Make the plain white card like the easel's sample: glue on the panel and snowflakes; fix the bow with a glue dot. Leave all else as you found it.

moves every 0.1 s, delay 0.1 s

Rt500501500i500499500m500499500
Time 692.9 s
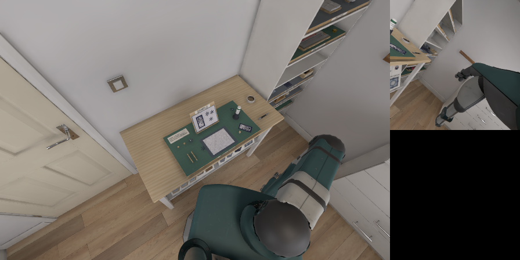C560 R598728304533588535568453557096t515488623i521606624m504606625e610632310

R495499502499498501500t500512501i500488501m500488500
R488498506497494502500t500511501i500487501
R480497511495490503500t500514501i500487501m500488500
R473497515494487505500t500513500i500488500m500488500
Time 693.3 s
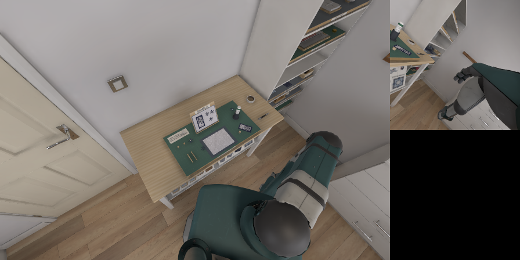C560 R595728306530589534566455560084t515497624i521595625m504597625e608631312

R470496517493485505500t500512500i500489500m500488500
R469495517492484505500t500512500i500490500m500488500
R468495517493484504500t500502500i500500499m500499500
R468494518493484504500t501511499i500494499m500497499
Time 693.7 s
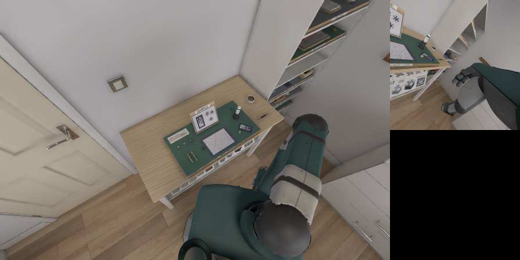C560 R581726313515595528552468579053t515513625i521581626m504582625e595622324

R467492519493484503500t500503500i500496500m500495500
R465491518494483502500t500503500m500495500
R464490519495483502500t500501500m500499500
R463488520494483502500t501516497i500490498m500497499
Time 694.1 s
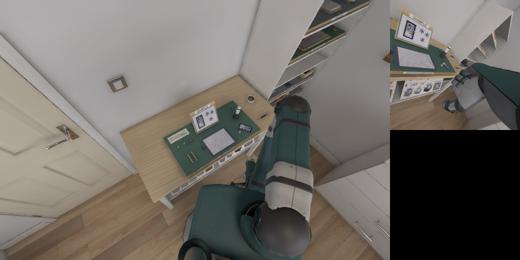C560 R566723321506597522531478592045t515517624i521577625m504578625e577610333

R461487521495483501500t499500500i500499500m500499500
R459485521496483501500t499496500i500502500
R457483522496483500500
R456483522496484500500
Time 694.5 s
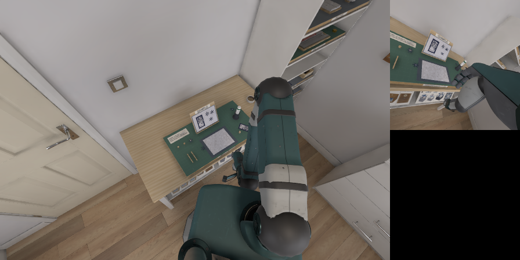C560 R549717330500599515507485599042t515519624i521575625m504577625e556594336

R455482522496485500500
R455482523496486500500
R455482523497487500500
R455481522497487500500
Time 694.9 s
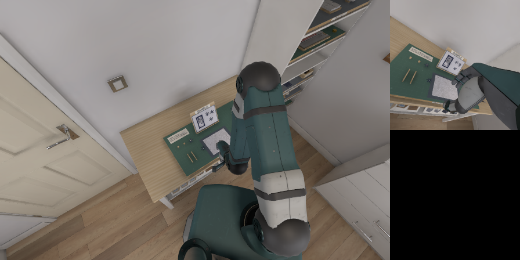C560 R531710340498600509484491598045t515517624i521577625m504577625e538576329

R455481522496488499500
R455482522497489499500
R455482522497490499500
R456482521497491499500
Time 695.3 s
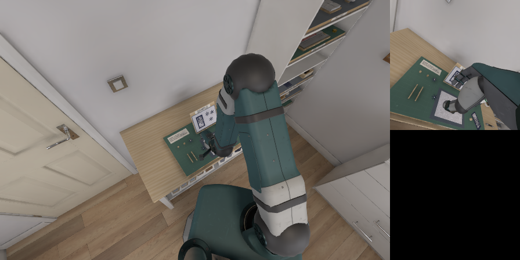C560 R512702349499600504467496594045t515517624i521577625m504577625e528563319

R462484518497493500500
R470488513498495500500
R482493508499497500500
R492497503
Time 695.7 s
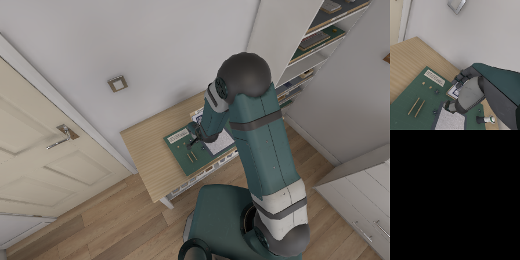C560 R497696356500600500458500591045t515517624i521577625m504577625e522558312

hold
hold
hold
B500500498
B500500493
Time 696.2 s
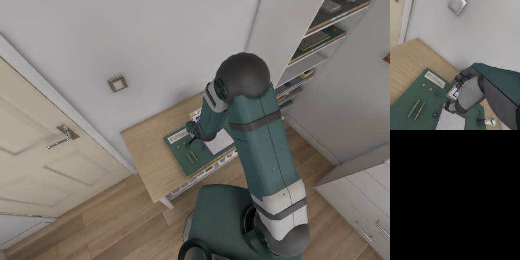C560 R496695357500600500458500591045t515517624i521577625m504577625e521558312

B500500485
B500500477
R501500500 B500500470
B500500463
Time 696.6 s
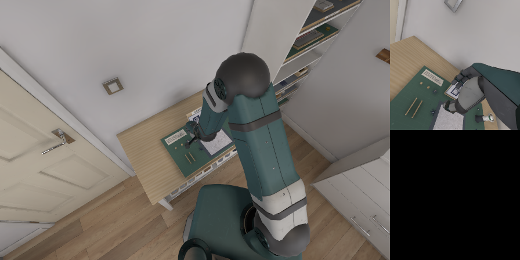C560 R496695357500600500458500591045t515517624i521577625m504577625e522558312

R501500500 B500500457
B500500451
B500500445
R501499501 B500500440
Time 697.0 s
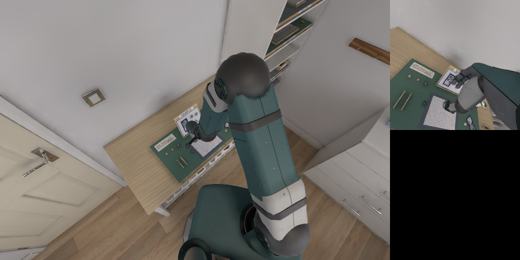C560 R496695357500600500458500591045t515517624i521577625m504577625e522558312

B500500435
B500500430
B500500426
B500500423
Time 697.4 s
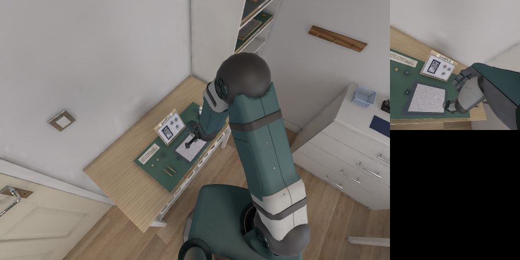C560 R497695357500600500458500591045t515517624i521577625m504577625e524557312

B500500421
B500500419
R501500500 B500500417
B500500417
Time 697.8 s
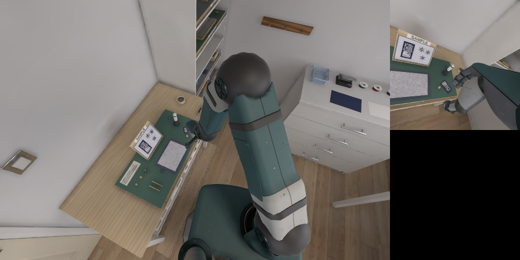C560 R496695357500600500458500591045t515517624i521577625m504577625e524557312

B500500416
B500500417
B500500419
B500500421
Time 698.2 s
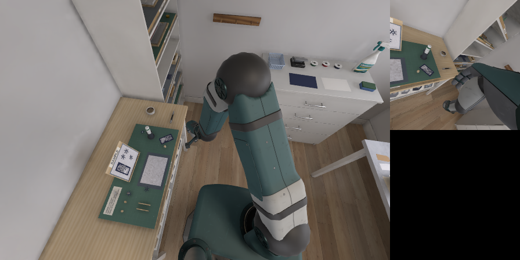C560 R497695357500600500458500591045t515517624i521577625m504577625e522557312

B500500423
B500500427
B500500430
B500500434
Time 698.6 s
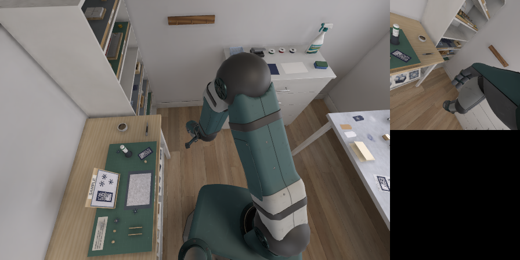C560 R497695357500600500458500591045t515517624i521577625m504577625e522557312

R500500499 B500500439
B500500446
B500500451
B500500457
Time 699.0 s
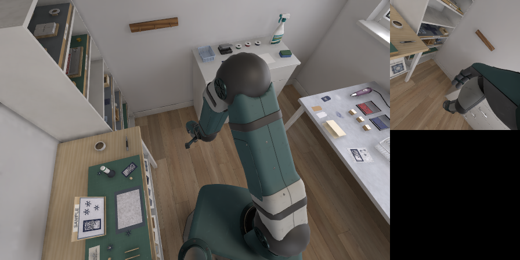C560 R496695357500600500458500591045t515517624i521577625m504577625e523557312

R500500500 B500500464
B500500471
B500500478
B500500486
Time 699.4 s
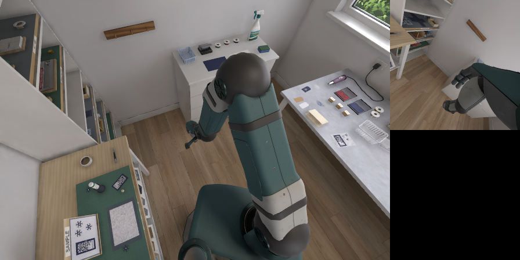C560 R496695357500600500458500591045t515517624i521577625m504577625e522558312

R499500500 B500500493
B501500500
B504500508
B508500516
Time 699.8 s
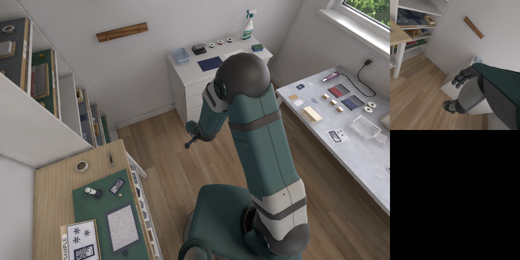C560 R496695357500600500458500591045t515517624i521577625m504577625e521558312

B513500524
B517500532
R500500500 B520501540
B523501547
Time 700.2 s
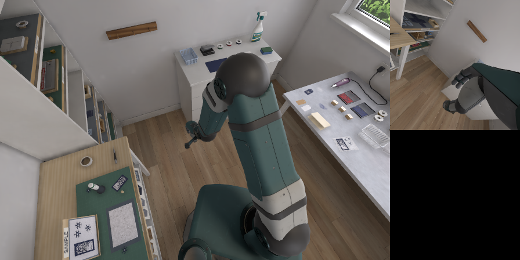C560 R496695357500600500458500591045t515517624i521577625m504577625e521558312

B527501552
B530502557
R500500501 B533502563
R499500500 B536502567
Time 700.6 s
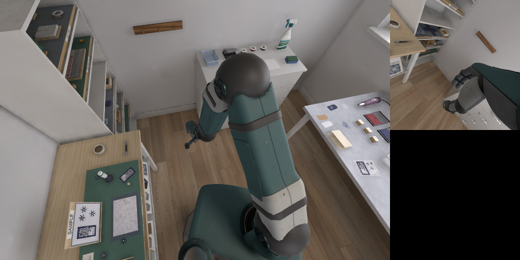C560 R496695357500600500458500591045t515517624i521577625m504577625e520558313

B538503571
B539503576
B541503577
B542503579
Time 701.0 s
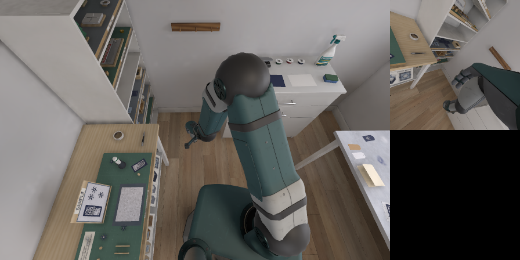C560 R496695357500600500458500591045t515517624i521577625m504577625e521558311

B543503581
R499500500 B543504582
B543504583
B542504579
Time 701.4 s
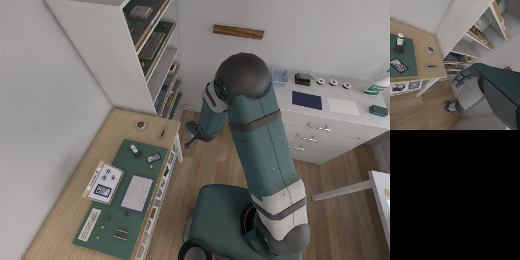C560 R496695357500600500458500591045t515517624i521577625m504577625e521558311

B541503577
B540503575
B539503573
B537503569
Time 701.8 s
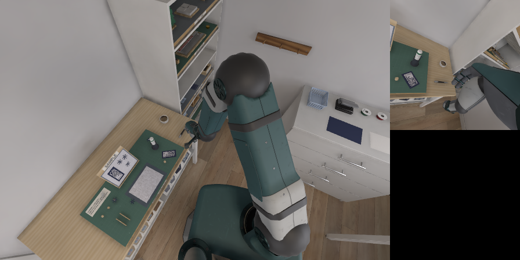C560 R496695357500600500458500591045t515517624i521577625m504577625e520558313

B534503564
B531502559
B528502553
B525502547
